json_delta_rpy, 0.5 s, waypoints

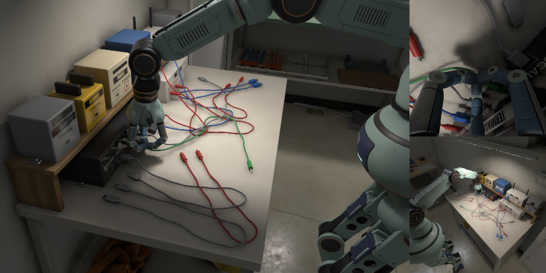R 653 189 21, 6 0 -100, 100 6 6, 0, tips 0 -8 133, 8 1 132, -4 0 133. Base. Camera 324 915 565, 19 -82 -54, -97 -25 4

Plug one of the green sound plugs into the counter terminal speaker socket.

{"arm": {"position": {"x": 5.7, "y": 1.0, "z": 4.0}, "rotation": {"roll": 0.1, "pitch": -0.3, "yaw": -0.1}, "grip": 0.20, "thumb": {"thumb_x": 0.0, "thumb_y": 24.6, "thumb_z": -22.1}, "index": {"index_x": -28.4, "index_y": -12.2, "index_z": -33.4}, "middle": {"middle_x": 28.5, "middle_y": -14.3, "middle_z": -37.5}}, "base": {"forward": 0.2, "left": -0.2, "turn_left": 0.0}}
